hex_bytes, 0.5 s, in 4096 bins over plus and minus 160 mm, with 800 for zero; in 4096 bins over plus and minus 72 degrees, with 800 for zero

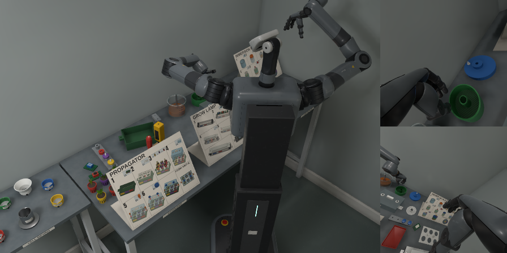R 551 796 1757, 0 100 1, -46 0 89, 96, tips 17 -13 122, 29 106 123, 6 107 125, -18 107 121. L 29 1223 1889, -1 100 0, 33 0 -95, 21, tips 16 -28 123, 25 -66 125, 6 -66 125, -13 -40 67. Base. Camera 1366, -1 64 77, 100 1 0

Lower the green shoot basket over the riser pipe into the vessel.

8008008008008008000008008008008008008008008008008008008008D878CA697FD80695EC72800800800800800800800800800800800800800800800
